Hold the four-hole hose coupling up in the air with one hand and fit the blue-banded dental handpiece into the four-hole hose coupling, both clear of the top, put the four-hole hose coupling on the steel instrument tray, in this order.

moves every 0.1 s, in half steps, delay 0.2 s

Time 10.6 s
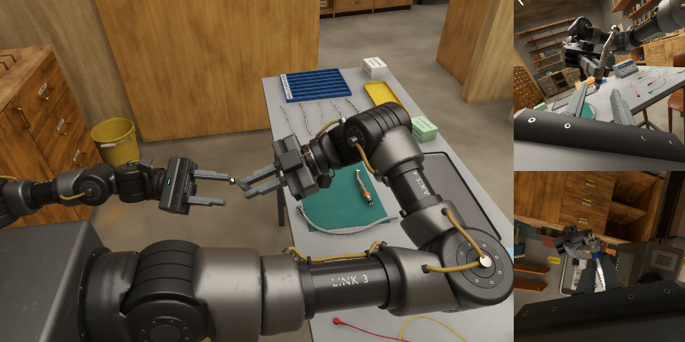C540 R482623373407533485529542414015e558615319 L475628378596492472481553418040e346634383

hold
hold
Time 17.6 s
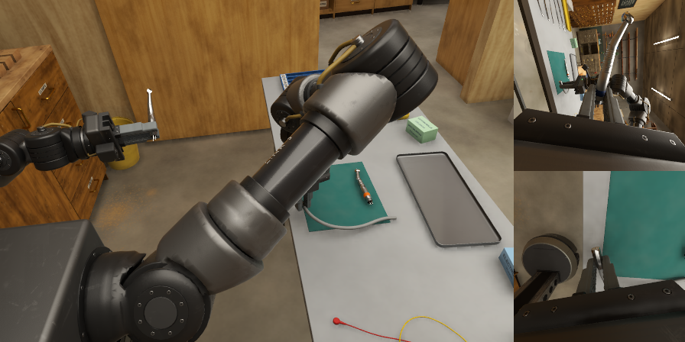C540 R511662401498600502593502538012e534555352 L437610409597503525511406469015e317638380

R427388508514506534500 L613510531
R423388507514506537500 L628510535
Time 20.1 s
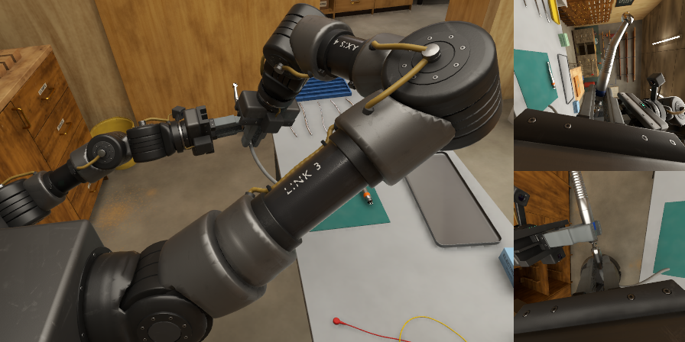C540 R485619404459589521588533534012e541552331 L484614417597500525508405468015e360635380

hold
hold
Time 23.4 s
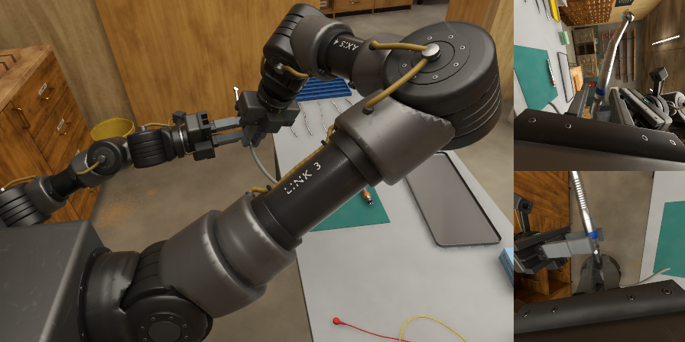C540 R485619404459589521588533534012e541552331 L484615414597500525508405468036e358637380

R549504496497504495500e509510489 L381500477
R575506496495506491500e510506485 L378500477
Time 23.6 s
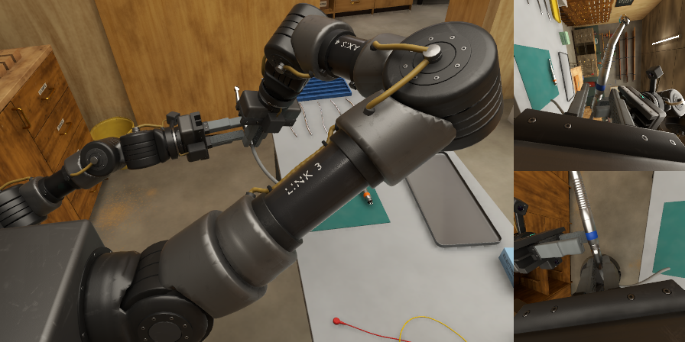C540 R486619404459589521588533534012e542552330 L477615412597500525508405468036e351640380

R602510494493508489500 L400500482
R621514492493508487500 L429500487
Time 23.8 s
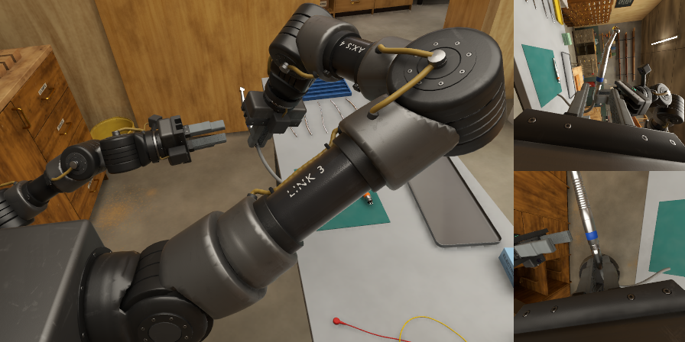C540 R491620404461590520589532532012e543553329 L466615410597500526508405469036e340642380

R633516491491508485500 L465500493
R637516492490508484500
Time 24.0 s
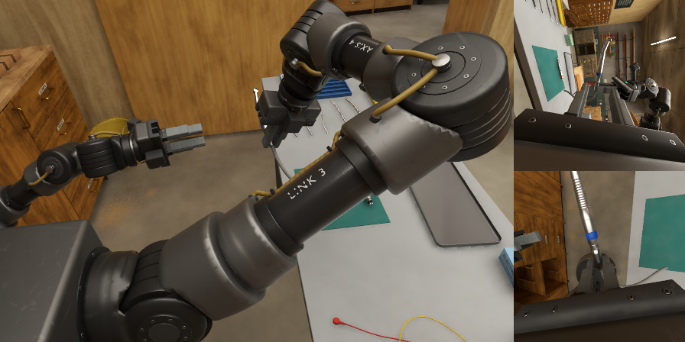C540 R501621403464591519591530529012e544554327 L456615408597500526508405468036e333644380

R637514492490510484500
R636514493490510484500
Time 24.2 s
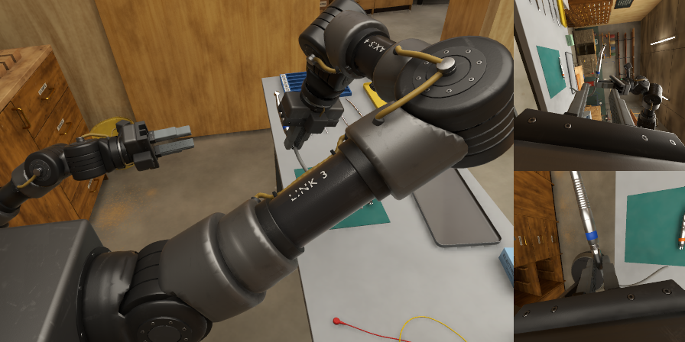C540 R513622402468593517593526526012e544553326 L454615408597500525508405468036e331644380

R637514492490510484500
R637514492490508484500
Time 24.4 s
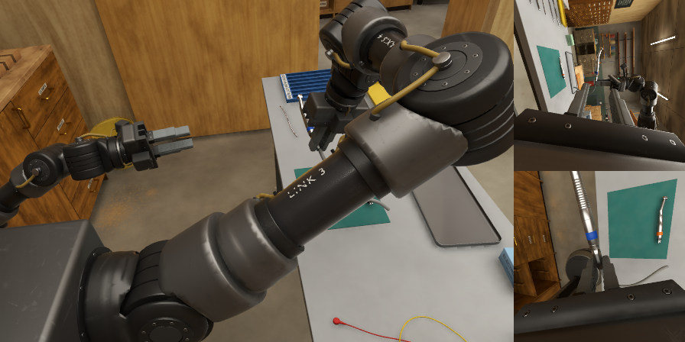C540 R526624401473595515595523522012e543551327 L454615408597500525508405468036e331644380

R637512492491508485500
R637514492492508484500
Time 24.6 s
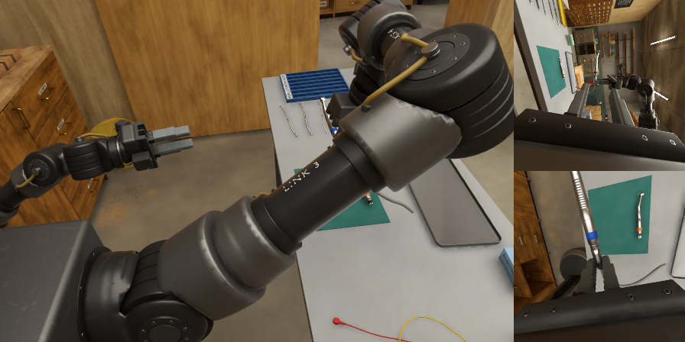C540 R539625401478597513596520519012e541550330 L454615408597500525508405468036e331644380

R637514492492510484500
R636514490490510484500
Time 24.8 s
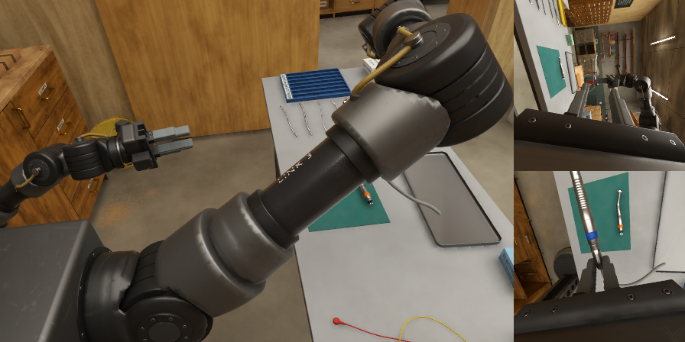C540 R552626400482598510597516516012e539549334 L454615408597500525508405468036e331644380

R637512492490510484500
R634514492490508484500
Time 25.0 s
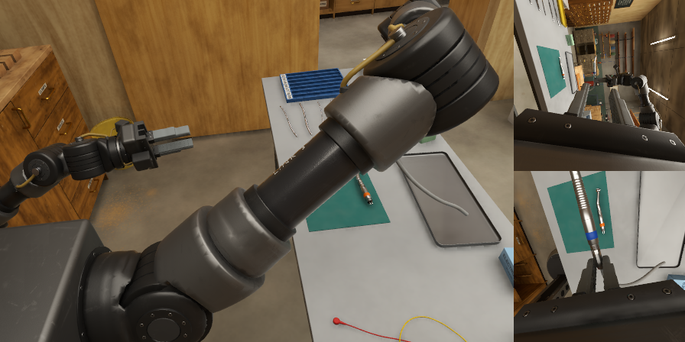C540 R564628399487599508599512512012e537550340 L454615408597500525508405468036e331644380

R622522495491508485500
R606532495493506487500
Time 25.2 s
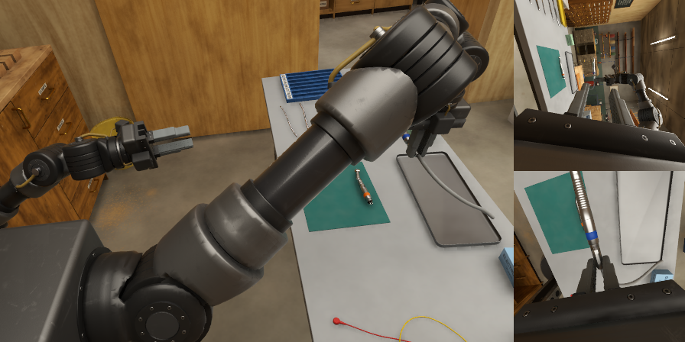C540 R577629398491599505599508508012e536554348 L454615408597500525508405468036e331644380

R581548498496504489500e512582546
R555562498498502493500
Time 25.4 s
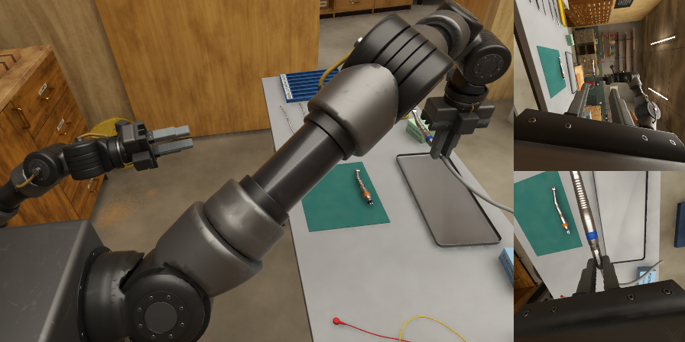C540 R588631397495600502600504506012e535561355 L454615408597500525508405468036e331644380

R529576502
R512586504
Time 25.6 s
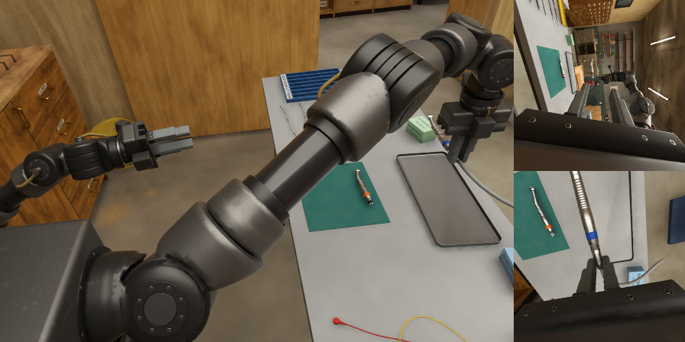C540 R595636397499600501600501505012e537569358 L454615408597500525508405468036e331644380

R502592507501500498500
R499592507
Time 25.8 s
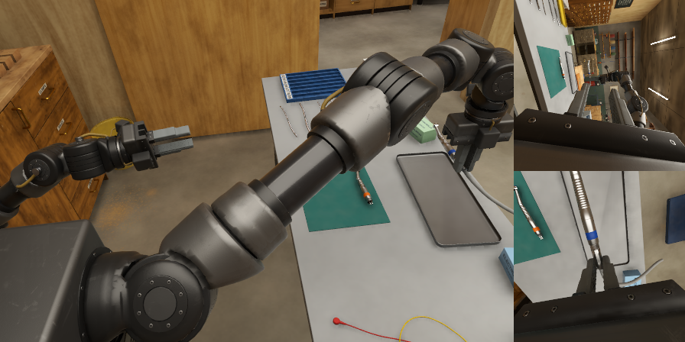C540 R598644397499600500600501504012e539573359 L454615408597500525508405468036e331644380

R499590507
R501584506
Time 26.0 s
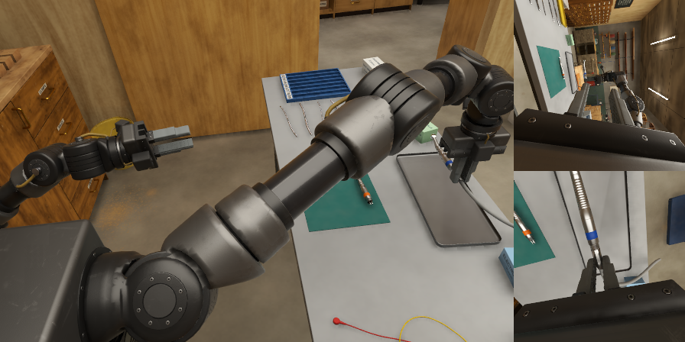C540 R598652398500600500600500504012e540578359 L454615408597500525508405468036e331644380

R499572504
R499558502
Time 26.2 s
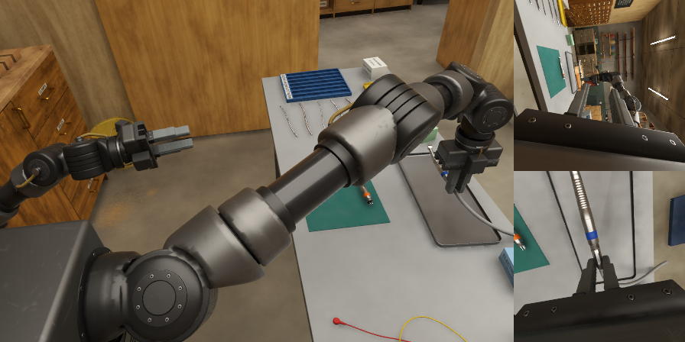C540 R598661399500600500600500504012e541582359 L454615408597500525508405468036e331644380

R499542502
R498528499
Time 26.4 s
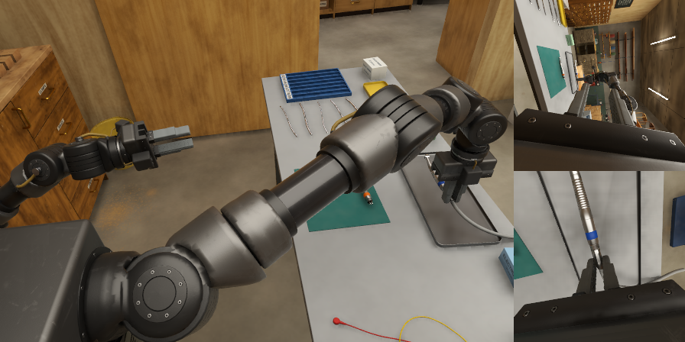C540 R598668399500600500600500504012e542585359 L454615408597500525508405468036e331644380

R500516500
R500510500
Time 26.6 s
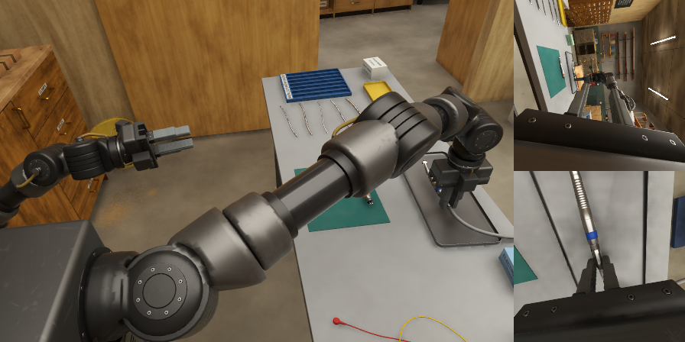C540 R598672399500600500600500504012e542587359 L454615408597500525508405468036e331644380

hold
hold
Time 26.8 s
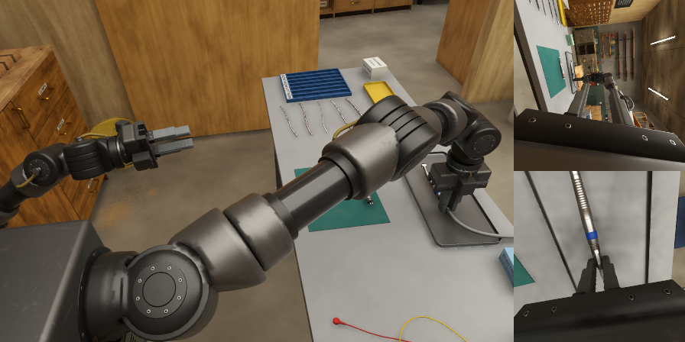C540 R598673399500600500600500504012e542588359 L454615408597500525508405468036e331644380

hold
R498502499498500499513
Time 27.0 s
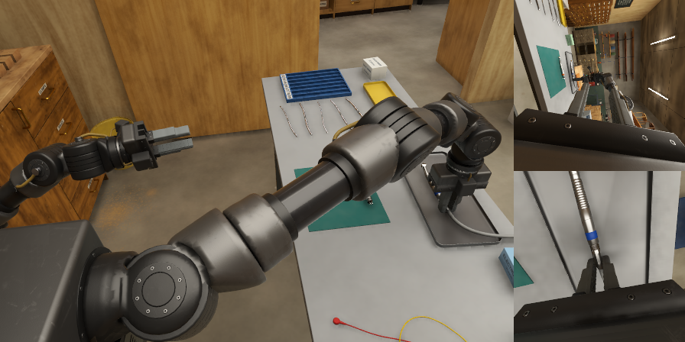C540 R598673399500600501600500504012e542588359 L454615408597500525508405468036e331644380

hold
hold
R500502500499500502500
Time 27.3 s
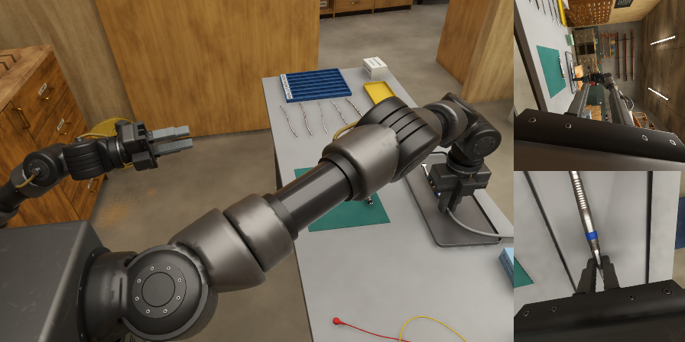C540 R598673399500600501600500504012e542588359 L454615408597500525508405468036e331644380

R500498500
R500492500
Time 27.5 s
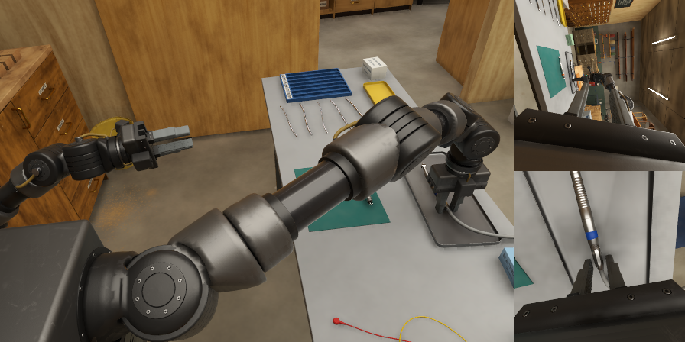C540 R598674399500600500600500504025e542588359 L454615408597500525508405468036e331644380

R498482499
R495464496
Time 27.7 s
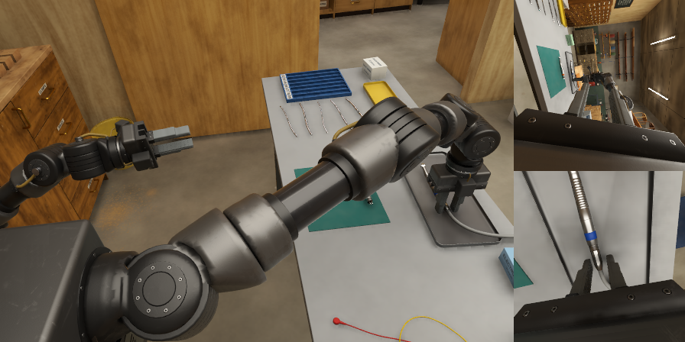C540 R598674399500600500600500504025e542588359 L454615408597500525508405468036e331644380

R489446491500500500525
R478424485
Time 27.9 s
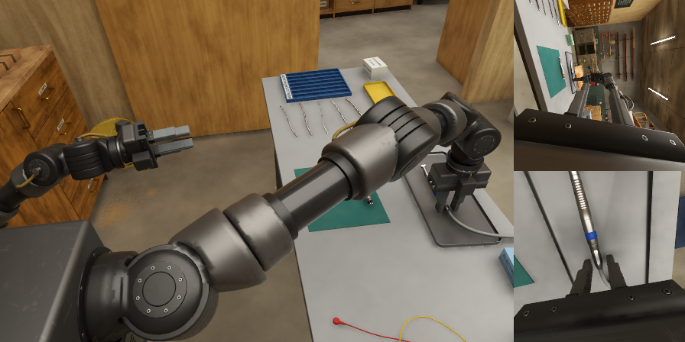C540 R598672399500600500600500504025e542586359 L454615408597500525508405468036e331644380

R466412478
R460408473
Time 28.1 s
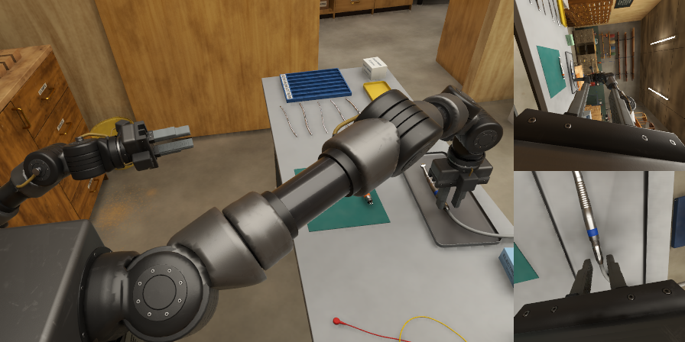C540 R597667398500600500600500504032e542580357 L454615408597500525508405468036e331644380

R458414469
R467434474
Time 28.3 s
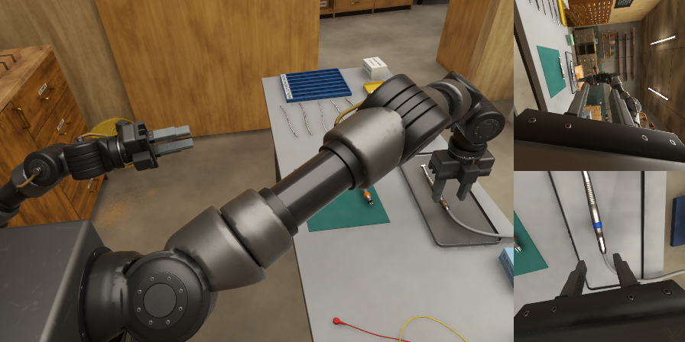C540 R593658396500600501600500504050e542571352 L454615408597500525508405468036e331644380

R477456481
R489478491
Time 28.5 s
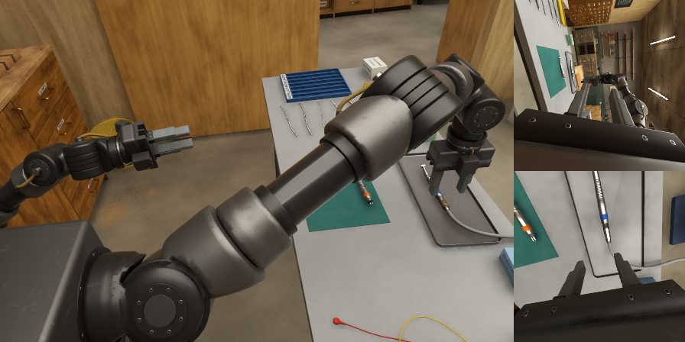C540 R590650393500600501600500504050e542564347 L454615408597499525508405468036e331644380

hold
hold
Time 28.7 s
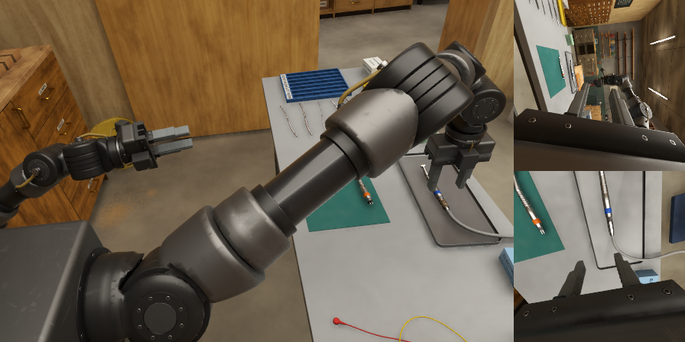C540 R588647392500600501600500504050e541562346 L454615408597499525508405468036e331644380

hold
hold
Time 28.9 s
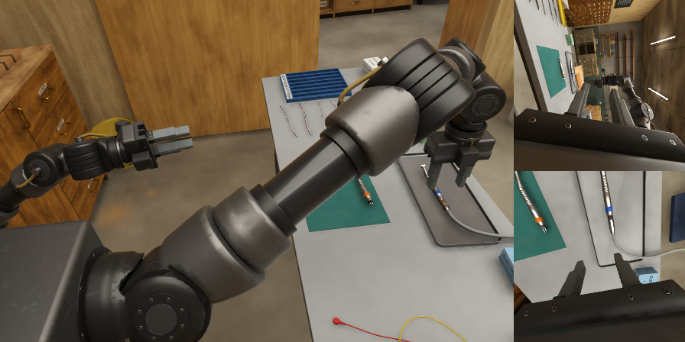C540 R588646392500600500600500504050e541562346 L454615408597500525508405468036e331644380

hold
hold
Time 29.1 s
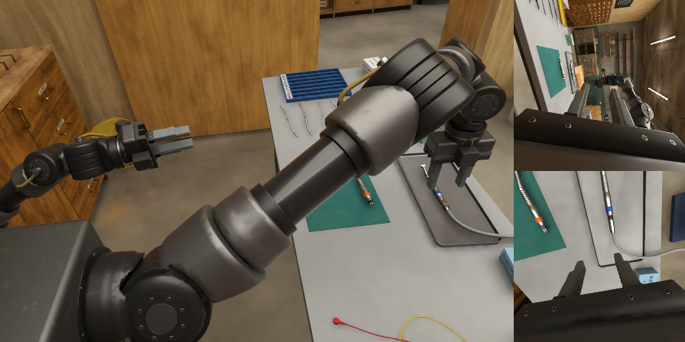C540 R588646392500600500600500504050e541562346 L454615408597500525508405468036e331644380

hold
hold
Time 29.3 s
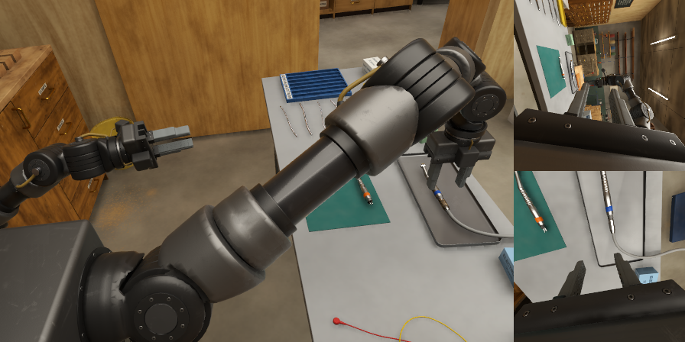C540 R588646392500600500600500504050e541562346 L454615408597500525508405468036e331644380

hold
hold
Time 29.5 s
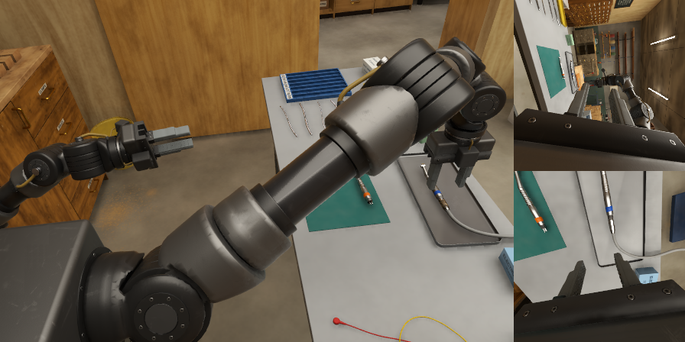C540 R588646392500600500600500504050e541562346 L454615408597500525508405468036e331644380

hold
hold
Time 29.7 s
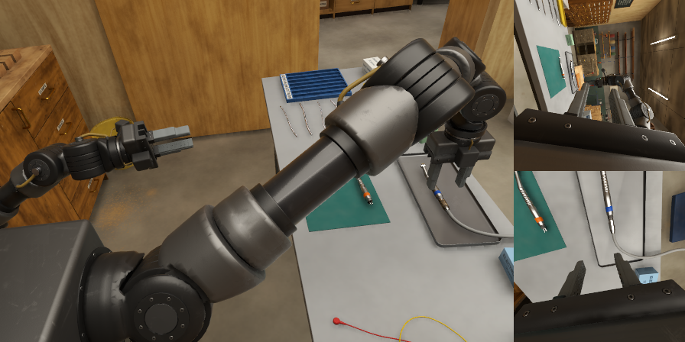C540 R588646392500600500600500504050e541562346 L454615408597500525508405468036e331644380

done
